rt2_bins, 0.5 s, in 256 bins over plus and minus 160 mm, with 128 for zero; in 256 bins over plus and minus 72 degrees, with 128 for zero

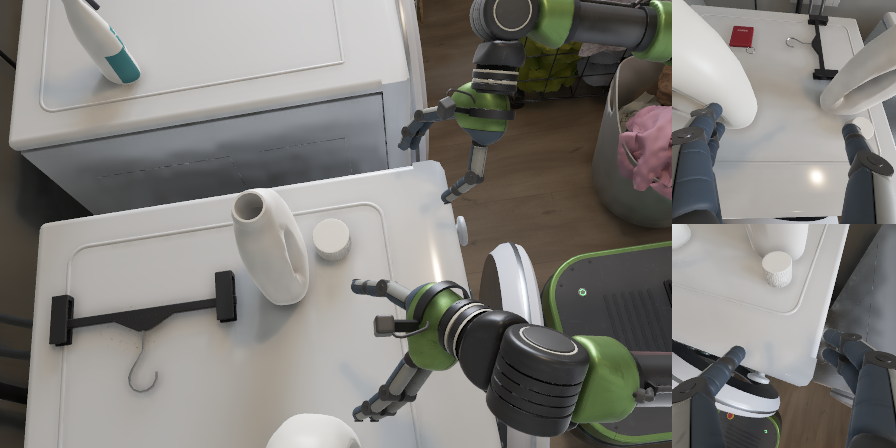R 559 -161 1044, 63 25 -74, 39 -92 2, 86, tips 0 -52 146, 12 51 147, -12 51 147. L 684 112 1151, 69 -4 -73, -6 -100 0, 126, tips 0 75 145, 12 -74 147, -12 -74 147. Camera 653 263 1885, 6 -39 -92, -99 12 -11

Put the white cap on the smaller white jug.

0 189 164 129 135 115 129 80 128 128 128 128 128 128 128 128 128 120 140 107 127 110 136 0 128 128 128 128 128 128 128 128 128
